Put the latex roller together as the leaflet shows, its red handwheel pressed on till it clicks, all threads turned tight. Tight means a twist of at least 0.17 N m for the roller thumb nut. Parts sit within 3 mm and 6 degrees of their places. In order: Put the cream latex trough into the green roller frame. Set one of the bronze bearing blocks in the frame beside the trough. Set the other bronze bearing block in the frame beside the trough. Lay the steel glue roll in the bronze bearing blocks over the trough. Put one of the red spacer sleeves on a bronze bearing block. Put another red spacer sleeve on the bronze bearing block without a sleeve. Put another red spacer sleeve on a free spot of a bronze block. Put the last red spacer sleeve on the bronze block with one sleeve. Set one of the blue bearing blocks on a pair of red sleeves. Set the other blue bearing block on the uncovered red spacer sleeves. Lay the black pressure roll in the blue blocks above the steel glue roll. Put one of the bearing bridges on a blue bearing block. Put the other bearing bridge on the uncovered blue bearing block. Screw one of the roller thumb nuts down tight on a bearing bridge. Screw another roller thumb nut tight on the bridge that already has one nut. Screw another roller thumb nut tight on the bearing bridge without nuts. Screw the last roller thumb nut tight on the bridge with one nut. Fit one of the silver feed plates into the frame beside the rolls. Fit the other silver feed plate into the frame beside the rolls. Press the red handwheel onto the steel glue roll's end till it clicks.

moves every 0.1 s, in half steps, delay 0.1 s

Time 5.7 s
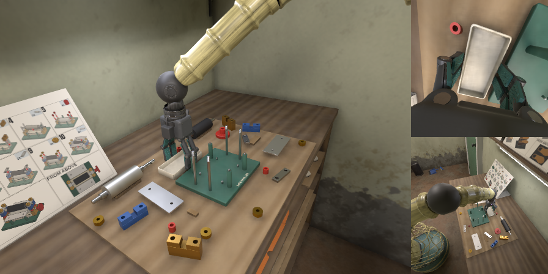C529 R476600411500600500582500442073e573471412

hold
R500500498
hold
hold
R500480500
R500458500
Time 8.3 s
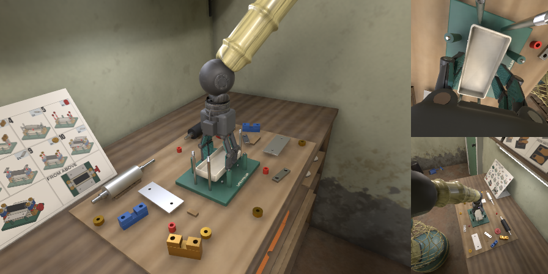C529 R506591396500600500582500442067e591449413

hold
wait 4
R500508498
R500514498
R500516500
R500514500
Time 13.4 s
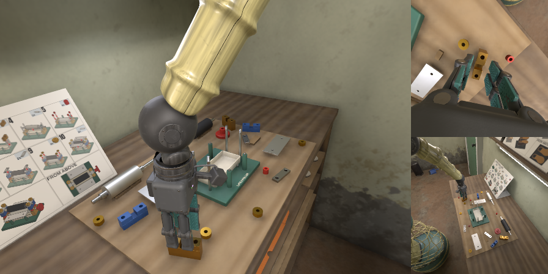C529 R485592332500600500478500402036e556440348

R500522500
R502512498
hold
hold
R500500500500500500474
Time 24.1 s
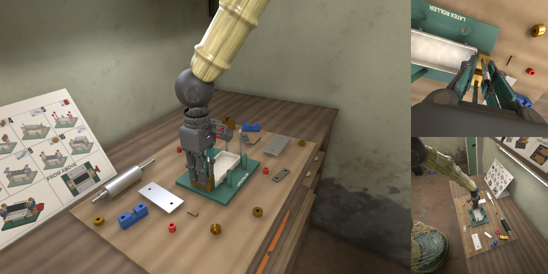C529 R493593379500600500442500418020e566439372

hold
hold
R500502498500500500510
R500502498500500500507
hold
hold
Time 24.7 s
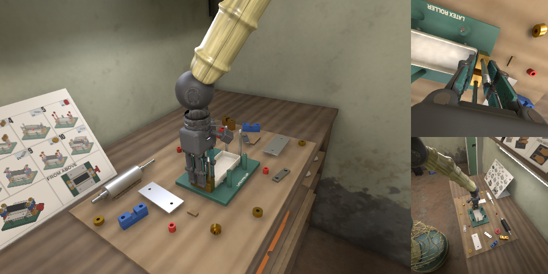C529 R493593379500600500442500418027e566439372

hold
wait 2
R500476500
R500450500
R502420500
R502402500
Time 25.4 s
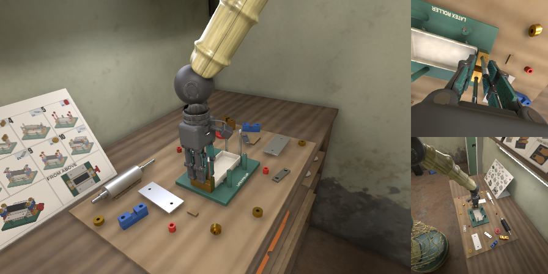C529 R493586379500600500442500418027e571433371

R502394508500502500500
R507400524500504500500e558456509
R515436559500508498500
R524478589498512498503
R527510603498514500500
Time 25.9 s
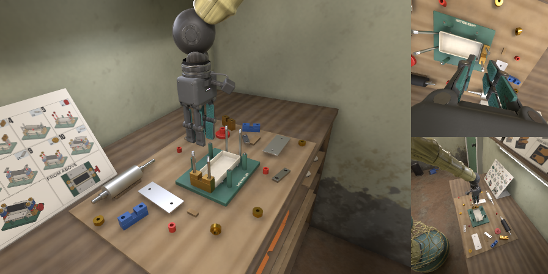C529 R496563388500600500439500421027e584424376

R529522605500514500500
R529524605502514500500
R529524603502512500500e514526555
R529526603500512498500e514528557
R529526605500514498503e512530553
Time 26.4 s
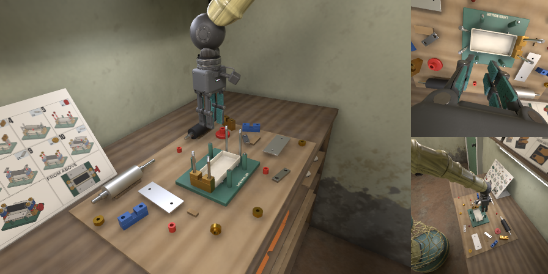C529 R503569417500600499429500429030e588431391

R529526603502514500500e514530549
R529524603502514500500e514532549
R529522603502514500500e514534549
R529526603502514500500
R529526603502514500500
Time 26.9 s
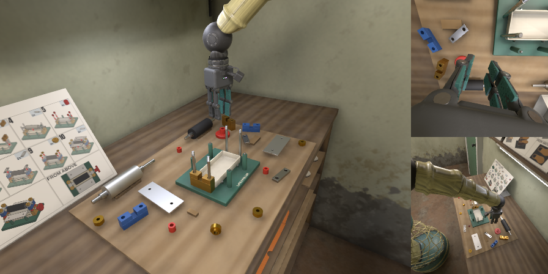C529 R511576446501600499420500439033e592440406

R528524601500514500503
R528524599500514500500
R526524591502512500500
R519528563502508500500
R509532530
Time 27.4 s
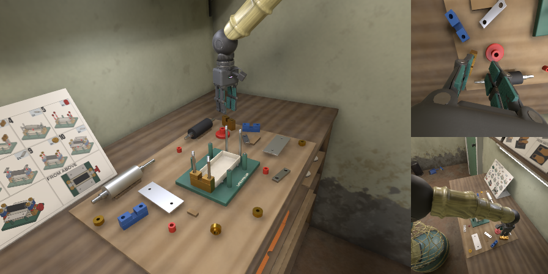C529 R518582471501600499414500449036e594450415

R502524508
R500514500
R500504498
hold
hold
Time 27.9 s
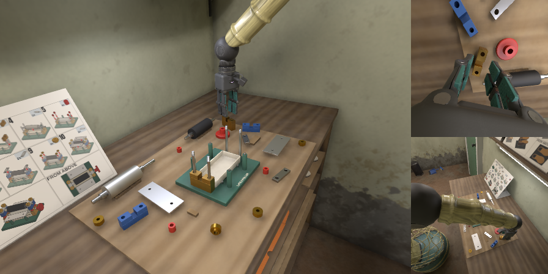C529 R519588475501600499413500450036e593455418

hold
hold
R500498498
R500498496
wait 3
R500514498502502500500
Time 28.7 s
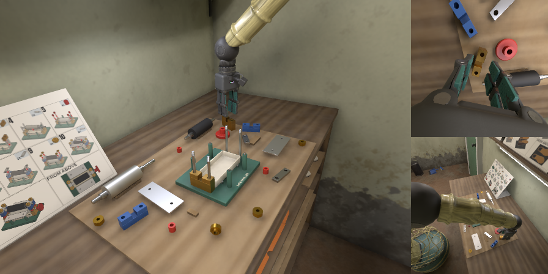C529 R519588475501600499413500450036e593454418

R502528496
R502534496
R502532498e499518512
R502522500
R500510500
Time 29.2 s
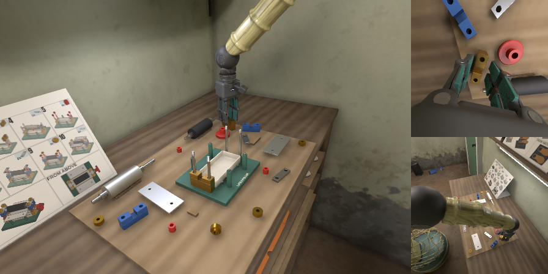C529 R520596474501600500413501451036e592458420

R498502498
hold
R500500498500500500474
hold
hold
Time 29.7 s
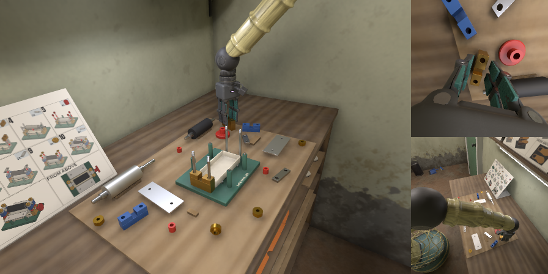C529 R519596474501600500413501451020e591459420

hold
hold
hold
R500478496
R500458490500498500500
R498442462502492502500
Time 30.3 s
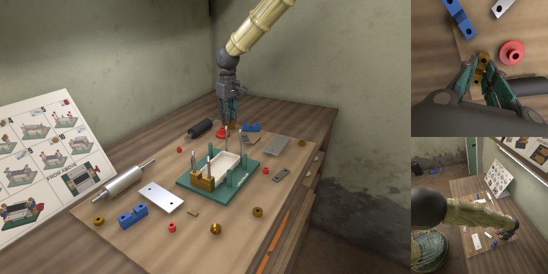C529 R519593474501600500413501450020e593456419

R497436432502486500500
R498436414500482500500
R496440408498482498500
R498446408498482498500
R496446408498480500500
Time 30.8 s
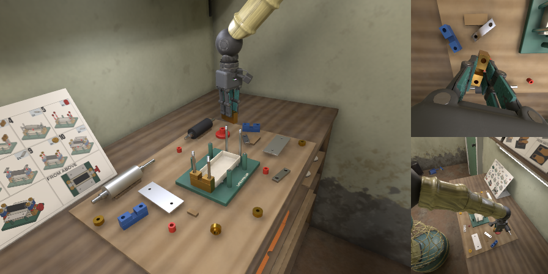C529 R519577452500600501422501437020e596438407

R496444406498480500500e522448461
R496444406500480500500e522450459
R496444406500480498500e520452457
R496446406498480498500e520456457
R496450410498482500500e518458459
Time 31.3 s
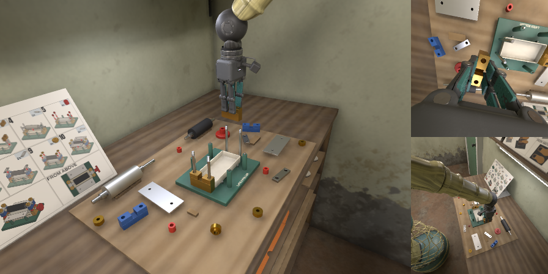C529 R518563427501600501435501424020e602425395

R498458416498484500500e516466465
R498486444498488500500
R497516472
R498524492
R498514498500500500500
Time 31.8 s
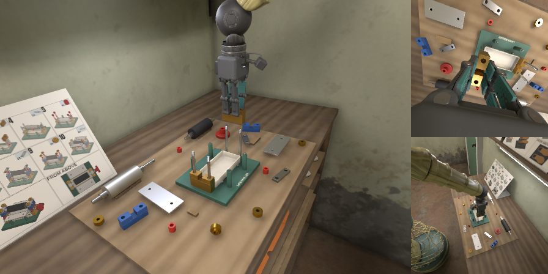C529 R518562414501600500442500418020e602421390

hold
hold
hold
hold
hold
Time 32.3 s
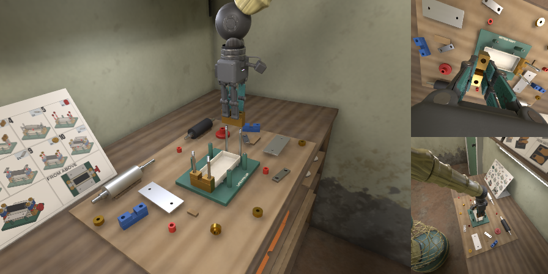C529 R518563414501600500442500418020e602421390

hold
hold
hold
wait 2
R502504498
R502512500
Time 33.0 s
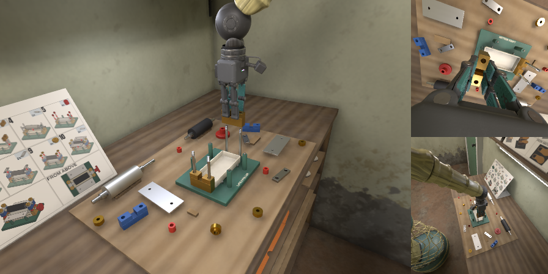C529 R518563414500600500442500418020e601421390

R502516500500498500500
R500516500
R500526498
R500534498
R500524498
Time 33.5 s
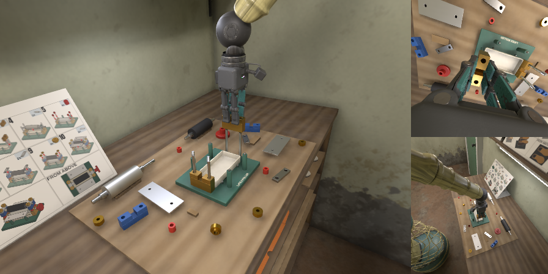C529 R518569414501600500443500418020e597425391

hold
hold
hold
R500520500
R500546500
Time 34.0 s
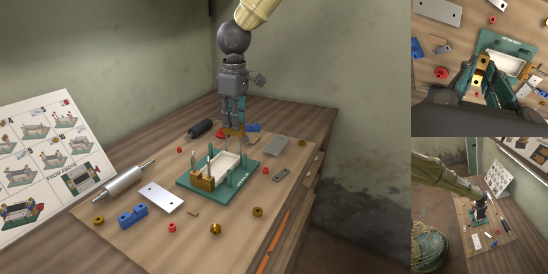C529 R518572414500600500443500418020e596426392

R500564500
R500570500
R500560498e469536515
R500544498
R500528498
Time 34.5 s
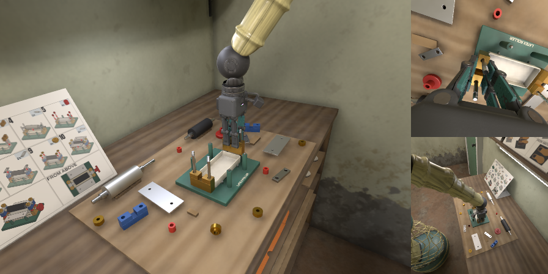C529 R518589414501600500443500418020e587435395

R500514498
hold
hold
R500502500500500500510
R500502500500500500507
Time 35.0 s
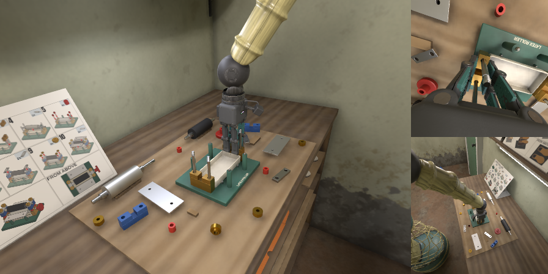C529 R518592414500600500443500418020e586436396

hold
R500500500
hold
hold
hold
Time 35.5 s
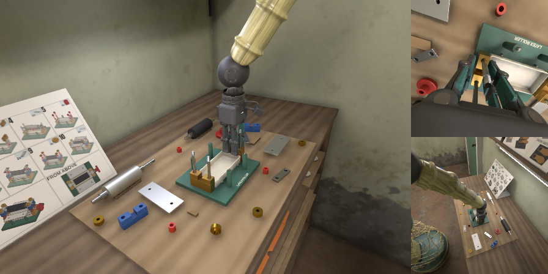C529 R518592414500600500443500418027e586437396

hold
hold
hold
R502500500
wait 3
R500478498
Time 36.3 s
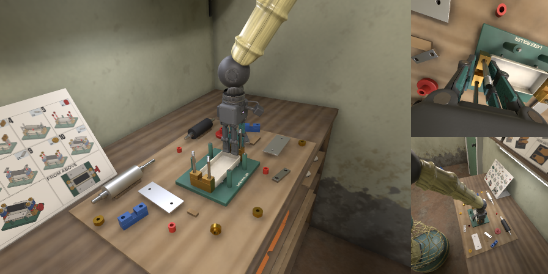C529 R518593414500600500443500418027e586437396

R500452500
R500424500
R498408498
R484400493500492500500
R467410487500482500506e534472494
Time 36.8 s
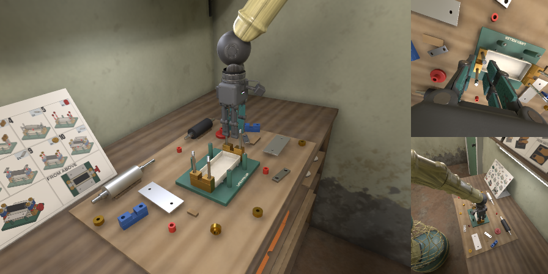C529 R517572413500600500445500417027e596426392

R437448479500466500500
R409488474500452500511
R397516469500446498500
R397524465500444500515
R399524466500444502500
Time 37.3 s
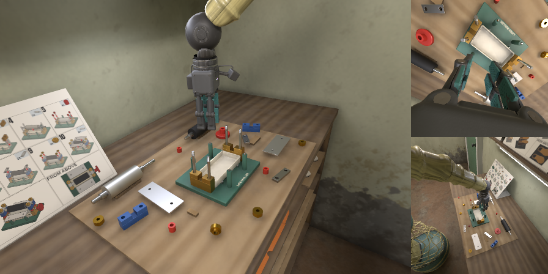C529 R494568406501600500485500401042e587434394

R401522468500444502504
R399524468500444502500
R397526467500446502505
R397526465500446502500
R399526468500446502504e436580495
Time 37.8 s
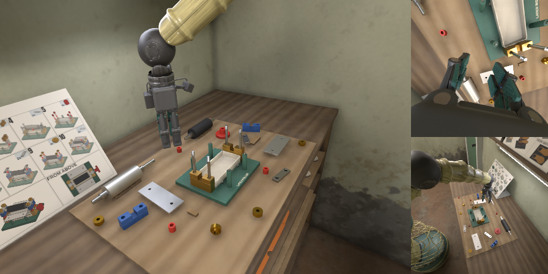C529 R467574397501600500536499407051e569453394

R399526468500444502500e436584491
R401526468500444502504
R401524466500446502500
R411526470502452502500
R441530479502468502500
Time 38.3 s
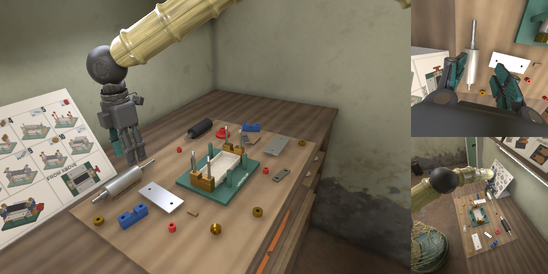C529 R440581388501600500577499436060e551476387

R470534491500484502500
R490526500
R498516500
hold
R500502498
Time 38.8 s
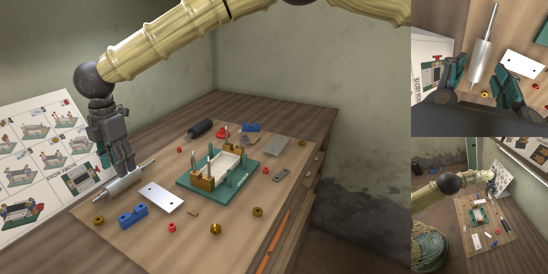C529 R437587386501600499581499442060e547482386

hold
hold
R500520500500498502500
R498542502
R498556502
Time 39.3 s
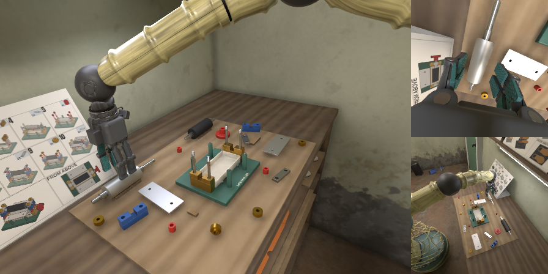C529 R436591387500600499582500443060e547485386

R498554500502500500500
R500536498
R502518498
hold
hold
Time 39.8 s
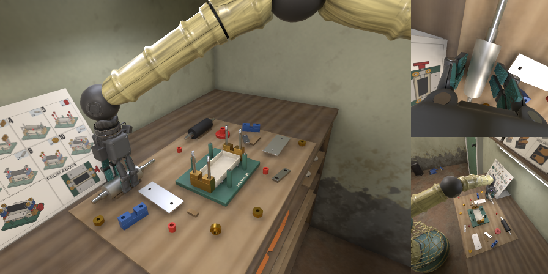C529 R436600387500600500582500443060e545489385

R500500500
R500500500500500500473
hold
hold
hold
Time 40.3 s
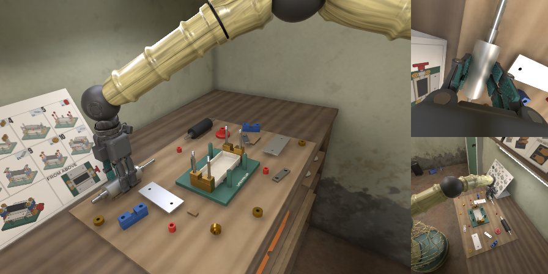C529 R436600387500600500582501443043e545489385

hold
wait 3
R500478498e506492506
R504456498
R520424503
R544400504
